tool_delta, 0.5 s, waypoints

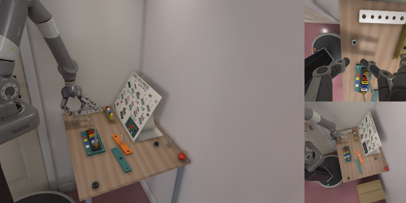R -417 648 1041, 4 100 0, 89 -4 45, 30, tips 0 -28 176, 30 125 157, 0 25 178, -30 123 159. Base. Camera 1543, 4 46 89, 100 -9 0

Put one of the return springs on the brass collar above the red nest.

R546497526498502500501t500499500m500500500r500502498 B500500500
